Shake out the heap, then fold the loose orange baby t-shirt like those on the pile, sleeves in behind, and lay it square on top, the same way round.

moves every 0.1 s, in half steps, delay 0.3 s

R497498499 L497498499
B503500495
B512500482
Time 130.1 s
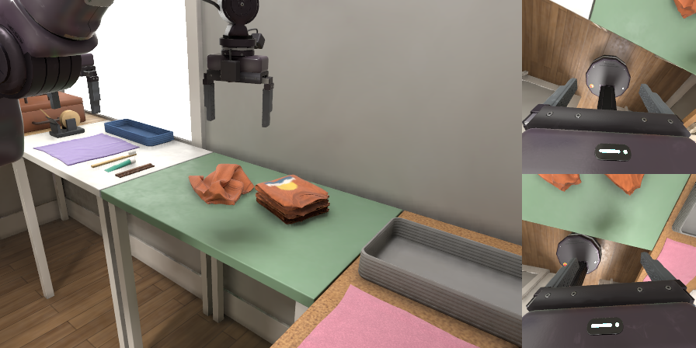C522 R492552440500600500594500467110e480466366 L394555473500600500594500466110e325448451

B523499465
B533499450
B539498440
B542497436
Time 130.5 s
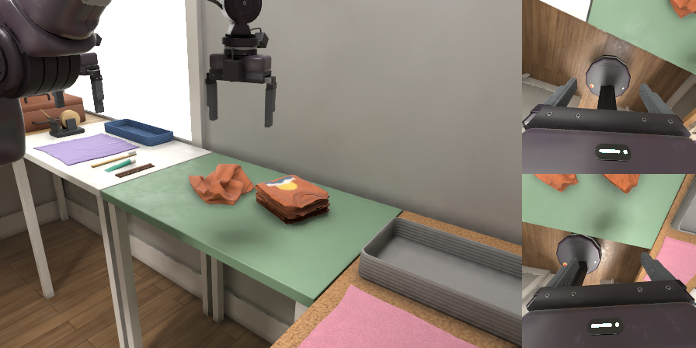C522 R496551437500600500592500461110e481466366 L400555476500600500592500461110e331448458

B541497438
B536498444
B528499455
B519499470
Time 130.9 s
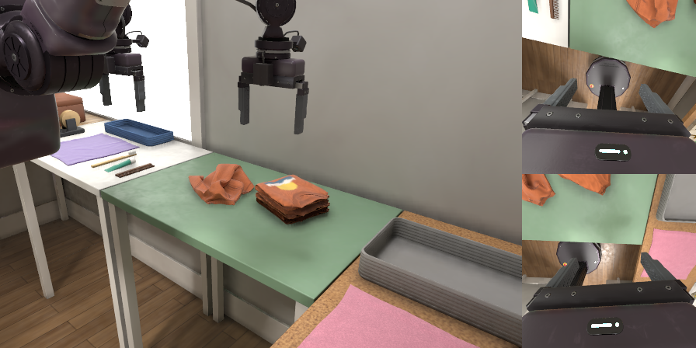C522 R512552429500600500583500445110e483466360 L425556485500600500583500445110e353448479

hold
hold
hold
L496500499
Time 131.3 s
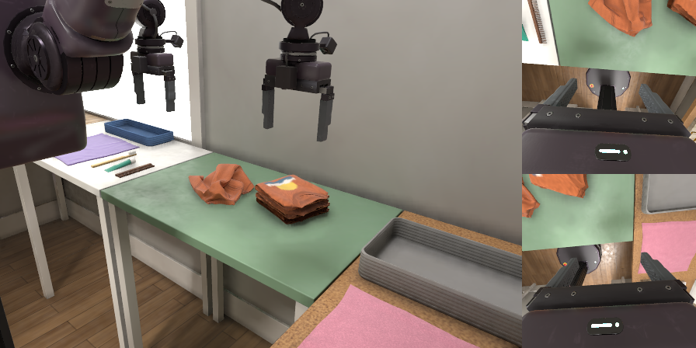C522 R519552423499600500578500437110e484466356 L438555487500600500578500437110e365448488

hold
hold
hold
hold
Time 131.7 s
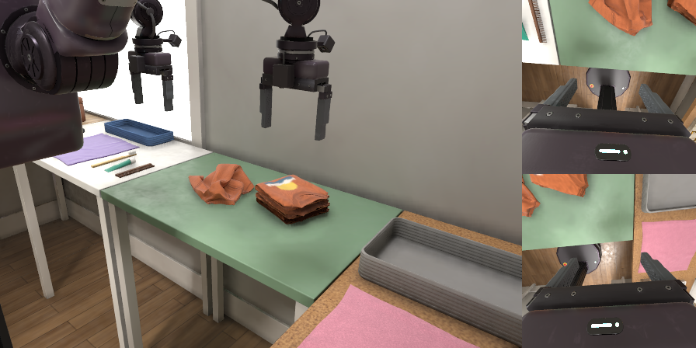C522 R518552423500600500578500437110e484466357 L437555486500600500578500437110e365448488

hold
R494506519
R496514544
R497522563
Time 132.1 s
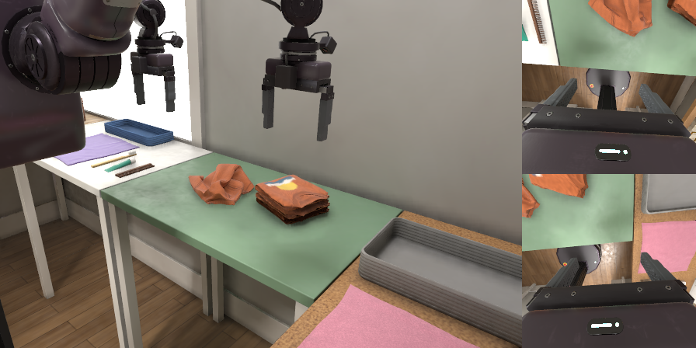C522 R519552423500600500578500437110e484466357 L437555487500600500578500437110e365448488

R495524572
R493526577e533506569
R494526580e537518570
R493528583e540526573
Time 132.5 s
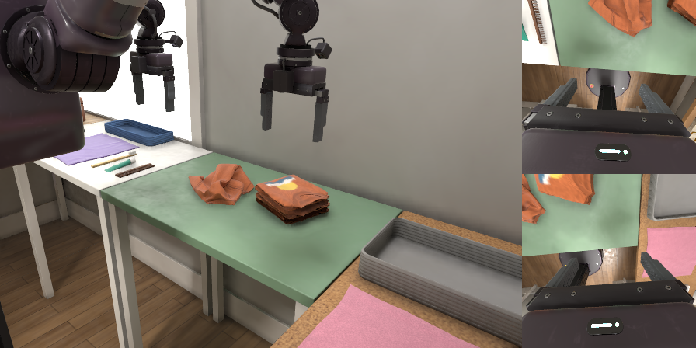C522 R518557435500600499578500437110e489465368 L437555487500600500578500437110e365448488

R493528583e537530574
R494526579e531534572
R495524572e525534565
R494520561e514524559
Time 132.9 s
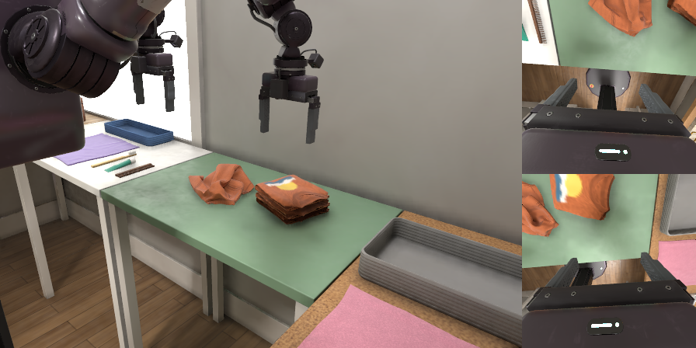C522 R517563453500600500578500437110e497470384 L437555487500600500578500437110e365448488

R494516549
R495508527
hold
R497498499
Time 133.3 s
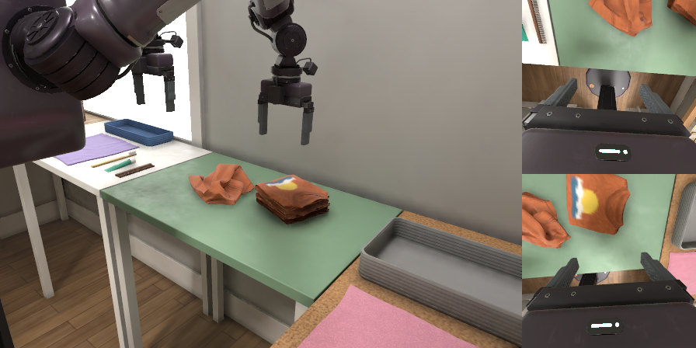C522 R517568467500600499578500437110e500475397 L437555487500600500578500437110e365448488

hold
hold
hold
hold
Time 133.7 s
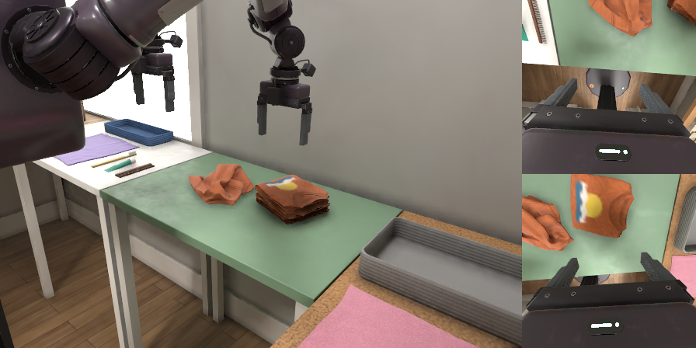C522 R516569468500600500578500437110e500475398 L437555487500600500578500437110e365448488

R496496499
hold
hold
hold
hold
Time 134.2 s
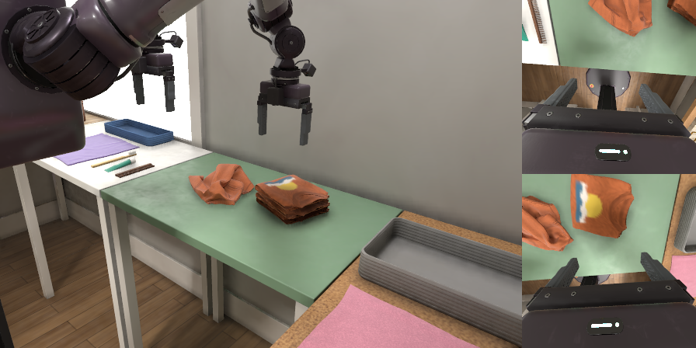C522 R516568468500600500578500437110e500475398 L437555487500600500578500437110e365448488

L498500501500496500500
L500500500499492498500
L504502499499486498500
L506502500497480499500
L509502501497474497500
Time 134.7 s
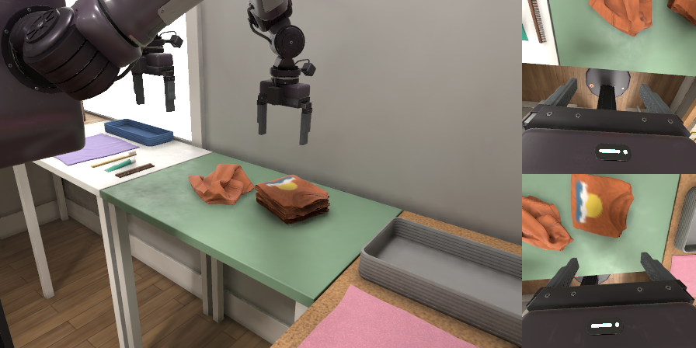C522 R516568468500600500578500437110e500475398 L437555487500600500579500439110e365448488

L513502502497468497500
L513504502495464498500
L515504501495458498500
L518506502494452496500
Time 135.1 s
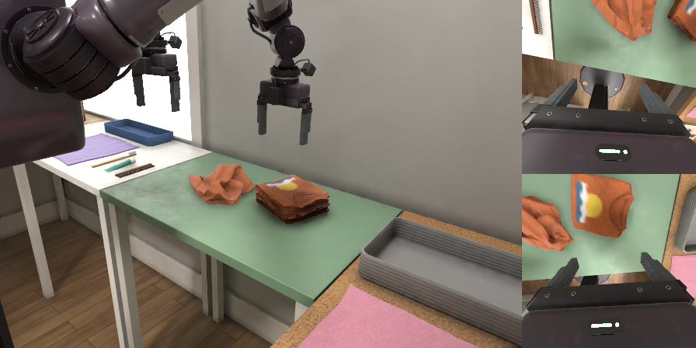C522 R516568468500600500578500437110e500475398 L440556487502600498588498453110e367450491

L518508504492446496500
L520508503491442499500
L521508505491438499500
L522510507491434499500e516524526
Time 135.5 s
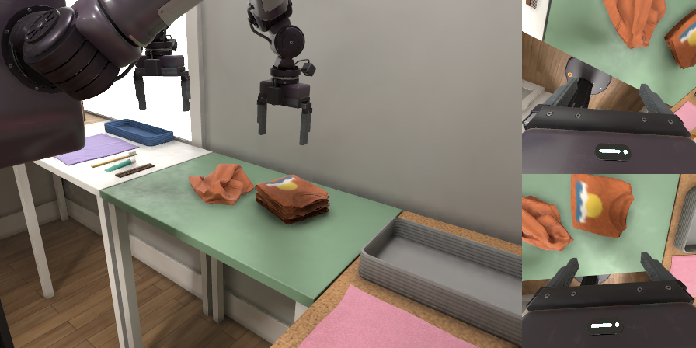C522 R516568468500600500578500437110e500475398 L444558488505600495599494486110e369454497

L522512509489430500500e516526526
L523512511488426502500
L519514512486422503500
L518516515486420503500
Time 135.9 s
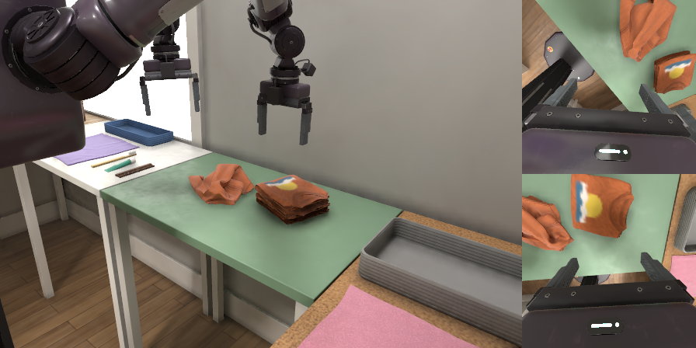C522 R516568468500600500578500437110e500475398 L449560489509599491594495534110e371459503

L519518517485418505500
L517520519484416508500
L515522520484414508500
L512526521484414510500e509538526
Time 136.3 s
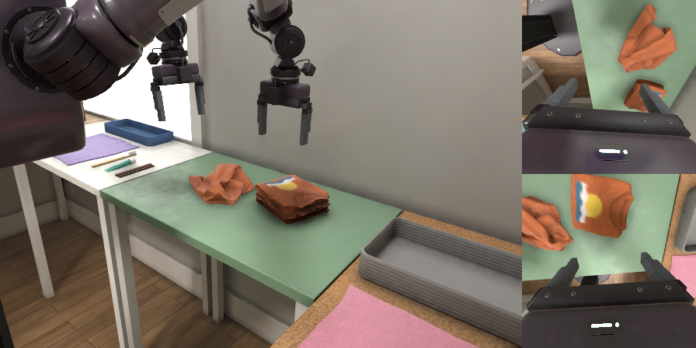C522 R516568468500600500578500437110e500475398 L455563492513598487558503581110e373467511

L508526523483414512500
L506528523483416512500
L504530524483416512500
L502530525484418514500
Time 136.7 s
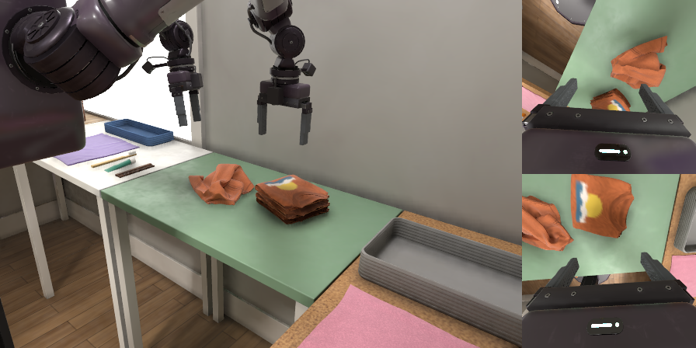C522 R516568468500600500578500437110e500475398 L458569497515597484496517598110e375476518

L498532524484420516500
L495532523484422516500e505538515
L493534522486426515500
L491532522488430515500
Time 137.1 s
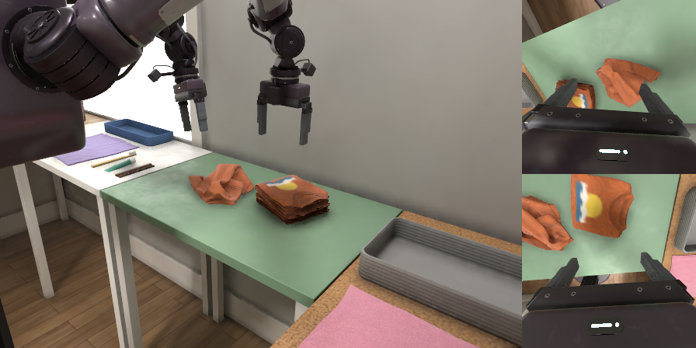C522 R516568468500600500578500437110e500475398 L460576503516597481437525573110e375486523

L488532521487432517500
L488530519489438517500
L487530517490444514500
L486528515492448513500
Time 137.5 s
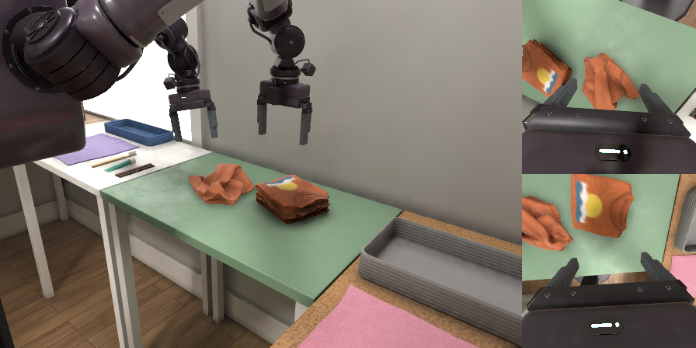C522 R516568468500600500578500437110e500475398 L458583508516597479406521525110e375494527

L486526513492452513500
L488520513493460511500
L489518510495466510500
L490516508496472508500
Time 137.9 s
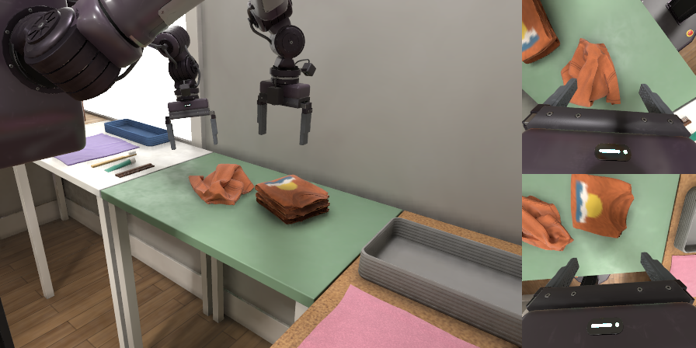C522 R516568468500600500578500437110e500475398 L456590512514597478402510482110e374500529

L491512505496478506500
L492508503498484505500
L494504500499492503500
hold
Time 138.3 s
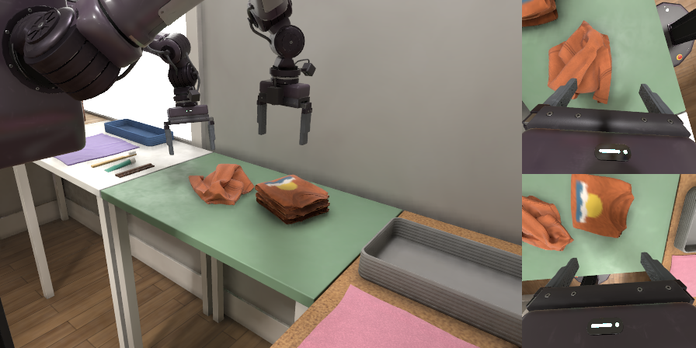C522 R516568468500600500578500437110e500475398 L454594514513597477409502458110e373504530

hold
hold
hold
hold
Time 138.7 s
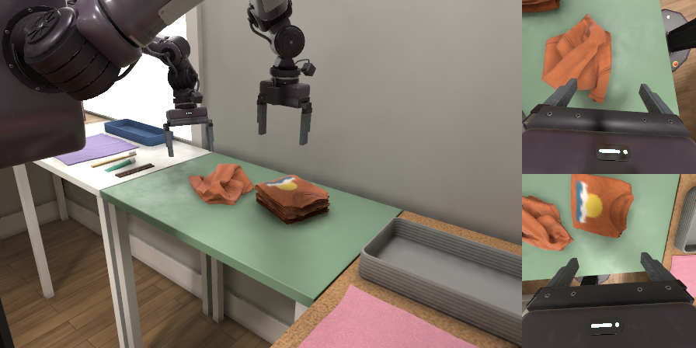C522 R516568468500600500578500437110e500475398 L454595514512597477412500453110e373505530

L496496499
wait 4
R501496496501502497500
R504492492
R510488486502504499500 L497500497
R515484482502506499500
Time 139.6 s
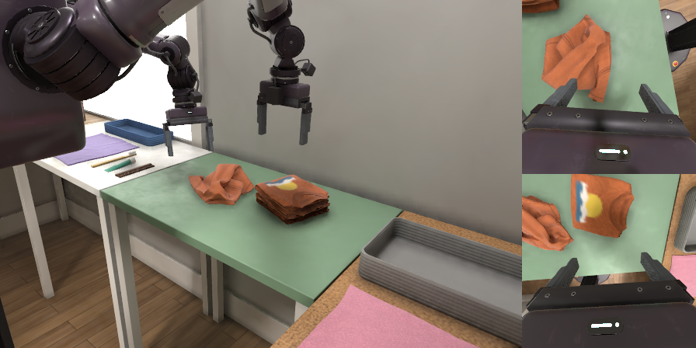C522 R516568468500600500578500437110e500475397 L453595514512597477412500453110e373505530

R520480478504506499500 L497498499
R524478472504508499500e497490478
R527476467504510499500e493488475
R527474463506510498500e495494468
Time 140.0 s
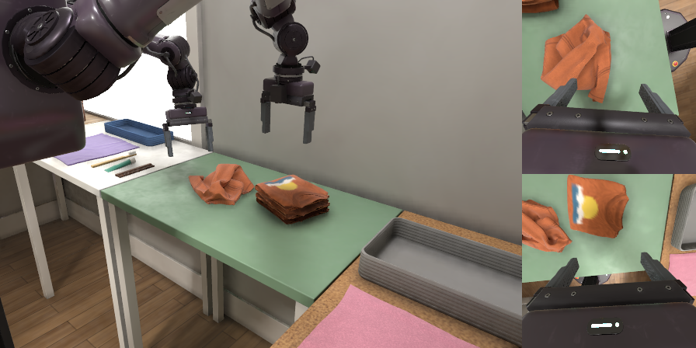C522 R520566465501600502576500435110e500475393 L453595514512597477412500453110e373505530

R528472458506512498500e494496460
R528472454508512499500e494498458
R527472450509512501500e494502451
R523474450509514501500e493506450
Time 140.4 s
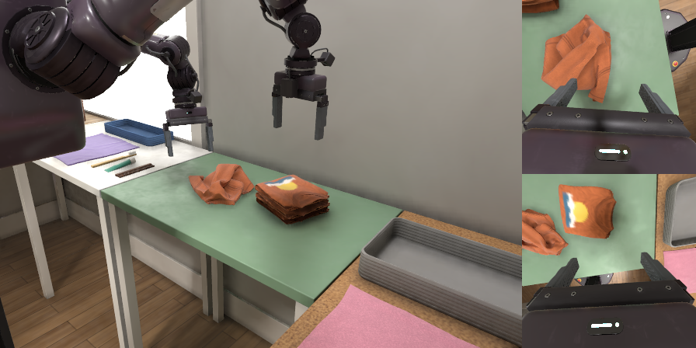C522 R526561458502600506571503429110e498473383 L453595514512597477412500453110e373505530

R518478449510514503500e492508448
R514482450512512504500e492514446
R511486452513512506500e493520443 Le508494497
R503492454516512509500e493526445
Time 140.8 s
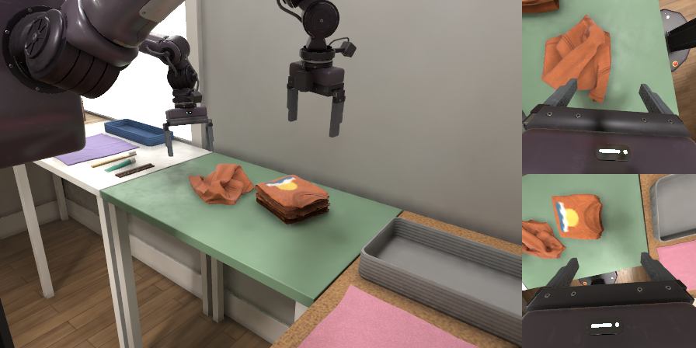C522 R532555448502599512563508423110e497474370 L453595514512597477412500453110e373505530

R495496461517510511500e493534445
R489502470517506511500e495540451
R482506479519504512500e497548455
R473508490520502514500e499552460
